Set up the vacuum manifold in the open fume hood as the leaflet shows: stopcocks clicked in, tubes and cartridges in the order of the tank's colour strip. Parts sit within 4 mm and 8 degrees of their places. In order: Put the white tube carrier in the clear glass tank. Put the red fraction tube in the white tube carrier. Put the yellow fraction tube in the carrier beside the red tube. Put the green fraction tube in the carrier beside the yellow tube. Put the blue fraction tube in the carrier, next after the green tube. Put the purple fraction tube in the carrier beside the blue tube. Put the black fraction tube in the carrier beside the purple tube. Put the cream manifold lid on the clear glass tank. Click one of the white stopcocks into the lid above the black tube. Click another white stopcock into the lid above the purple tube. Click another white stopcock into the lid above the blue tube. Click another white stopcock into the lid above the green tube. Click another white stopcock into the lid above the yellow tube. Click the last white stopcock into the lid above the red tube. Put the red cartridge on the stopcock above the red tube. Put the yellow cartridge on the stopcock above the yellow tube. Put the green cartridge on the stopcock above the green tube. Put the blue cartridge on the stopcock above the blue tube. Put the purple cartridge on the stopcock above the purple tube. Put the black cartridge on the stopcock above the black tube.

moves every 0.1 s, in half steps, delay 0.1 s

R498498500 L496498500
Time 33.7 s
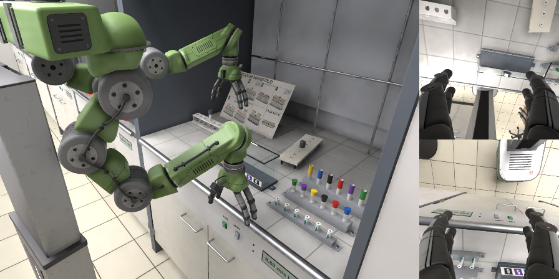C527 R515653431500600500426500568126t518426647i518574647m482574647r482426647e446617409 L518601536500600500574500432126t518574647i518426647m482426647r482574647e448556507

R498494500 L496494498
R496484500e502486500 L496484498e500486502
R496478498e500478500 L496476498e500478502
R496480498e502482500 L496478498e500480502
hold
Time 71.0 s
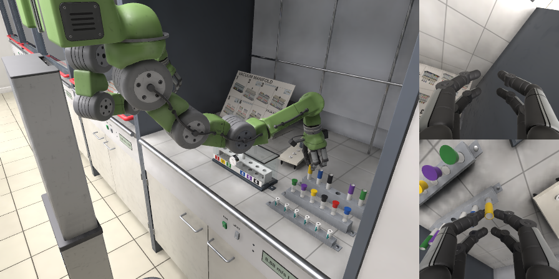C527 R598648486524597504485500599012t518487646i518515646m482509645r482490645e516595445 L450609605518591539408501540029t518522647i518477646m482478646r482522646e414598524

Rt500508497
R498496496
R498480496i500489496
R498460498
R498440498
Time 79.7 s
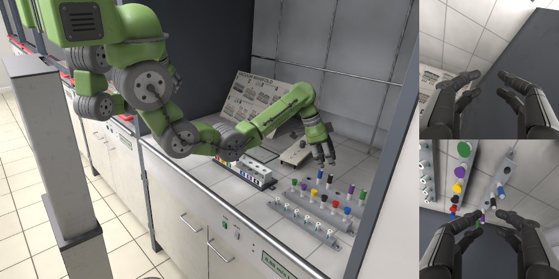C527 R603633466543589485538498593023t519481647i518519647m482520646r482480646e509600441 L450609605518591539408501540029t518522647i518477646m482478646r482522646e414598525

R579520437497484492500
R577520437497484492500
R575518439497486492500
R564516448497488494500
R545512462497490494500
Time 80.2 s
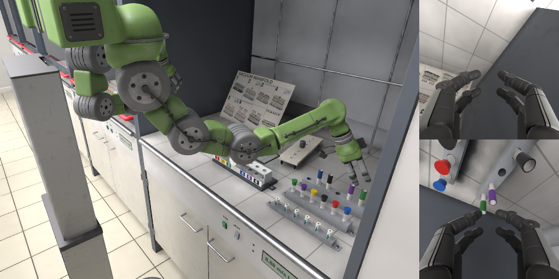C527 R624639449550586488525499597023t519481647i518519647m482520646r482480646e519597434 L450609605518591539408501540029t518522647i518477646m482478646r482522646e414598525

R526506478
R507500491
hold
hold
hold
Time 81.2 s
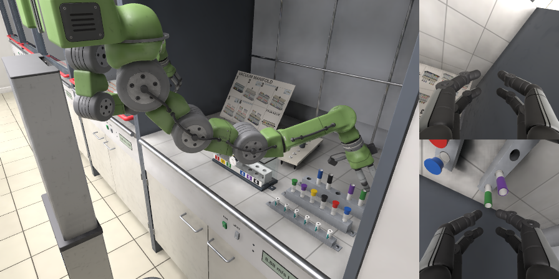C527 R629640446552585489522500598023t519481647i518519647m482520646r482480646e523595431 L450609605517591539408501540029t518522647i518477646m482478646r482522646e414598525

hold
R496510498
R496520496500498500500
R496524496
R498522498t500503500i500497500m500498500r500502500
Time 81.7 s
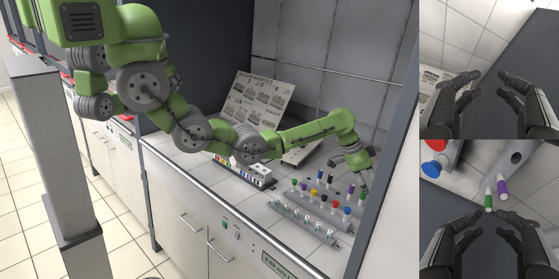C527 R629643446552585489521500598023t519481647i518519647m482520646r482480646e522596431 L450609605518591539408501540029t518522647i518477646m482478646r482522646e414598525

R498514498t500505500i500495500m500496500r500505500
R498504498t500505500i500495500m500496500
Rt500505500i500495500m500495500r500505500
Rt500505500i500495500m500495500r500505500
Rt500500499i500499500m500495500r500505500
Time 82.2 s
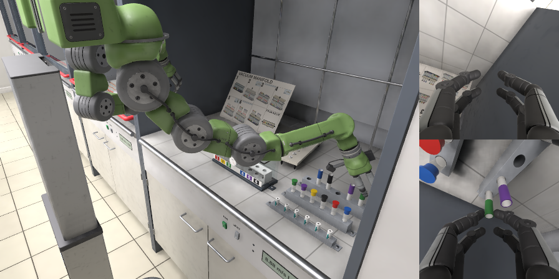C527 R629646445552585489521500598013t519486647i518515647m482515646r482486646e522597431 L450609605518591539408501540029t518522647i518477646m482478646r482522646e414598525

Rt500502499i500497499m500499500r500501500
Rt500506498i500492497m500496498r500504498
Rt500510497i500488495m500492496r500508496
Ri500488495
Ri500487495
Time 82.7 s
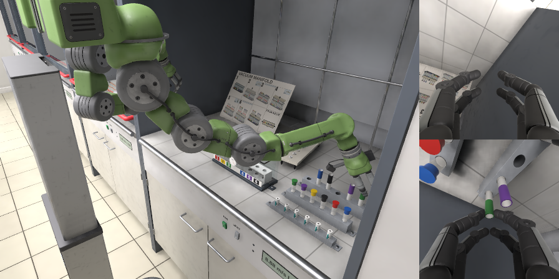C527 R629646445552585489521500598010t519488647i518514647m482507644r482493644e522597431 L450609605517591539408501540029t518522647i518477646m482478646r482522646e414598525

R498494500
R498478500
R498458498
R498438498
R496424498
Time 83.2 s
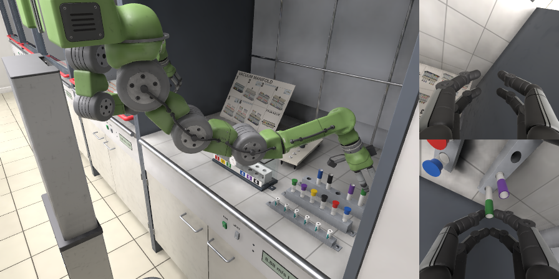C527 R629640445552585489521500598010t519488647i518514647m482507644r482494644e522596431 L450609605517591539408501540029t518522647i518477646m482478646r482522646e414598525

R496408498
R492402501
R479404514500504500500
R459416530500506502500
R438446546500506502500
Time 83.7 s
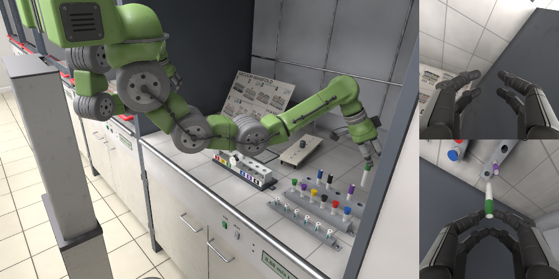C527 R626616447552584489522499597010t519488647i518514647m482507644r482494644e524590432 L450609605517591539408501540029t518522647i518477646m482478646r482522646e414598525

R423474557498508500500
R415492562498510500500
R413496564500510502500
R415500564500510502500
R415500562498510502500
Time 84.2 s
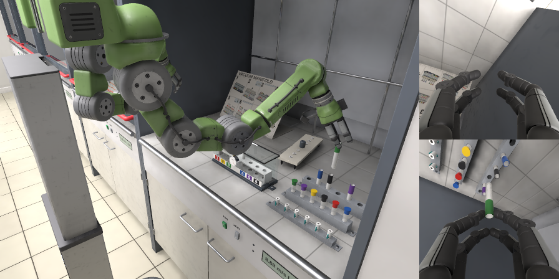C527 R605610464551584485530499596010t519488647i518514647m482507644r482494644e514593440 L450609605517591539408501540029t518522647i518477646m482478646r482522646e414598525

R415500562498510502500
R415502562500510502500
R415502562500510502500
R415500562500510502500
R415500562500510502500
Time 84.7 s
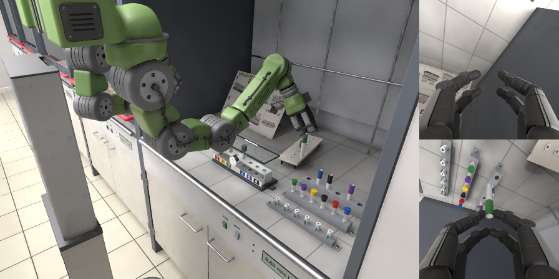C527 R582610481550585480538499593010t519488647i518514647m482507644r482494644e502596448 L450609605517591539408501540029t518522647i518477646m482478646r482522646e414598525

R415500562500510500500
R415502562498510500500
R415500562498510502500
R415500560500508502500
R417500560500508502500
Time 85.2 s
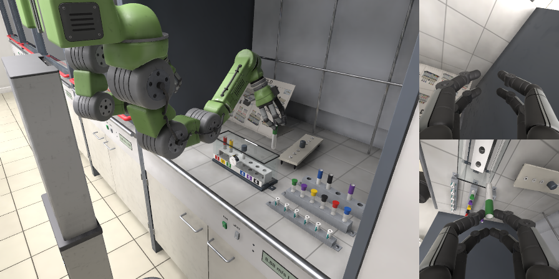C527 R560610499547585476546500589010t519488647i518514647m482507644r482494644e492594457 L450609606517591539408501540029t518522647i518477646m482478646r482522646e414598525

R417500558500510502500
R417498560500510500500
R419500558500510500500
R421504555502510502500
R434524544502518502500
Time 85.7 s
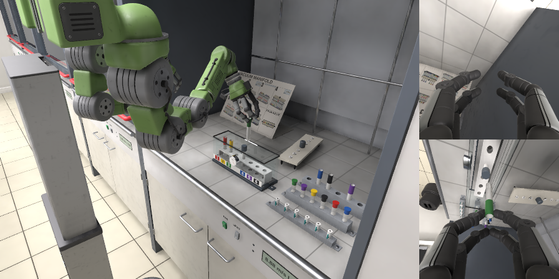C527 R537611516545584471554500584010t519488647i518514647m482507644r482494644e482586466 L450609606517591539408501540029t518522647i518477646m482478646r482522646e414598525

R452546528500526500500
R475560512500530500500
R492562501502530502500
R500552496502524502500
R500536496502516500500
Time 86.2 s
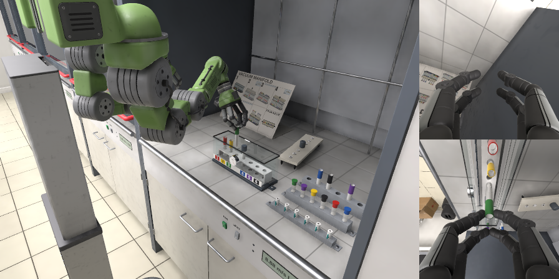C527 R528625522536584460573500568010t519488647i518514647m482507644r482494644e480583473 L450609606518591539408501540029t518522647i518477646m482478646r482522646e414598524

R498518496502508500500
hold
hold
R499498494
hold
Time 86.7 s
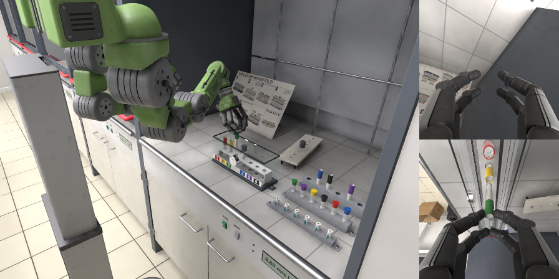C527 R528628522534585459577500564010t519488647i518514647m482507644r482494644e481585475 L450609606518591539408501540029t518522647i518477646m482478646r482522646e414598524

hold
R502506498
R502514498
R500516496e502506502
R500516496e502504502
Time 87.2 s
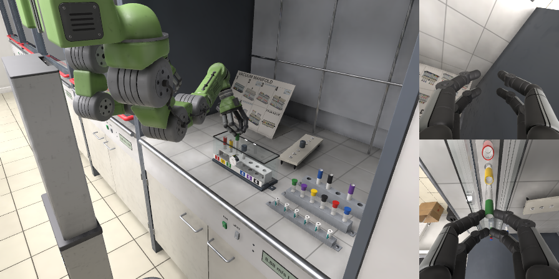C527 R528631522534585459577500564010t519488647i518514647m482507644r482494644e481587475 L450609606518591539408501540029t518522647i518477646m482478646r482522646e414598525

R500520496e502508502
R500524496e500510500
R500528496e500510500
R498532496
R498530496
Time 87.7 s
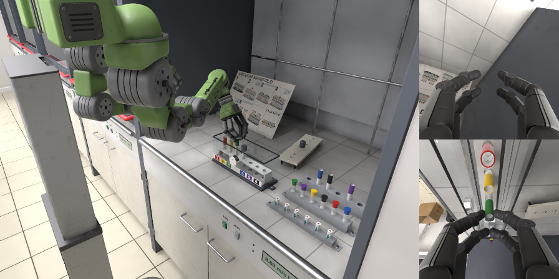C527 R528638522534585459577500564010t519488647i518514647m482507644r482494644e481589474 L450609606518591539408501540029t518522647i518477646m482478646r482522646e414598525

R500524496
R500514496
hold
Ri500490496
hold
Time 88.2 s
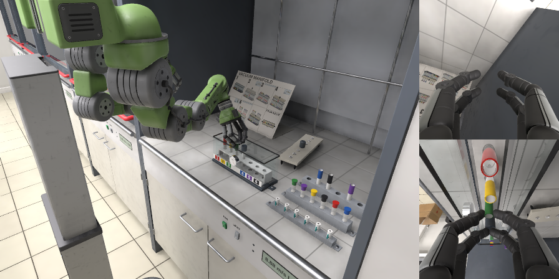C527 R528642521534585459577500564010t519487647i518513647m482507644r482494644e481592474 L450609605518591539408501540029t518522647i518477646m482478646r482522646e414598525

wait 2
Rt500505498i500495498m500498499r500502499
Rt500499500i500499500m500499500r500501500
Ri500501500m500501500r500499500
Rt500499500i500502500m500502500r500498500
Rt500499500i500503500m500503500r500497500
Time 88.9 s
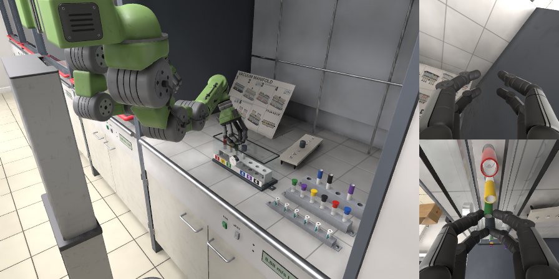C527 R528642521534585459577500564012t519485648i518513647m482507644r482493644e481592474 L450609606518591539408501540029t518522647i518477646m482478646r482522646e414598525

Rt500498499i500505500m500503500r500497500
Ri500506500m500502500
hold
R500488498i500507501
R500468498i500508502
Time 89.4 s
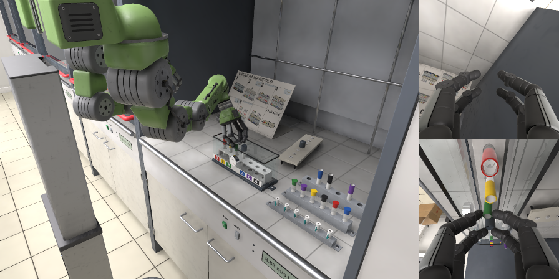C527 R528642521534585459577500564015t519482647i518513645m482511644r482490644e481592474 L450609605518591539408501540029t518522647i518477646m482478646r482522646e414598525

R507450493500498502500t500497500i500511501m500505501r500494501
R517440486500494502500t500498500i500503500m500507502r500493502
R539452470502486504500i500499500m500507502r500493502
R568476454503476508500e526500459 Le502502502
R587494444503468510500r500497501e532514455
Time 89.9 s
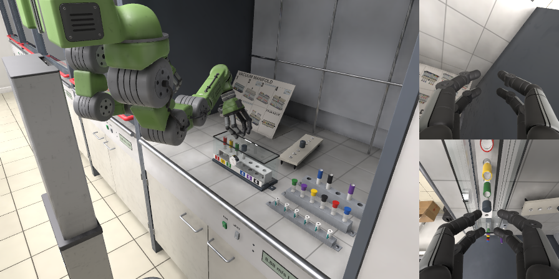C527 R533631519535586463573500568026t519480647i518522647m482517646r482484646e482588471 L450609606518591539408501540029t518522647i518477646m482478646r482522646e414598525

R595500441503466512500m500502501e536522453
R595504441503464510500i500499500e536522455
R593500445505464510500
R591502444505466510500
R591504444505466510500
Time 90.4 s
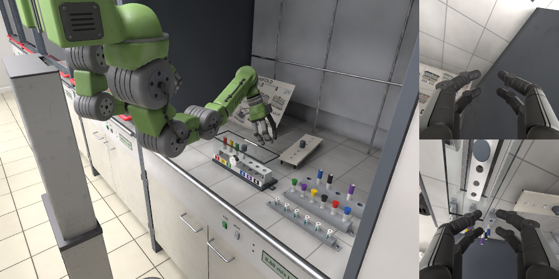C527 R558631505535591477547504588023t519480647i518520647m482519647r482481647e492592458 L450609605518591539408501540029t518522647i518477646m482478646r482522646e414599525

R589510444505466510500
R589512444505464508500
R589518444505464510500
R589522446505466510500
R588526448505466510500
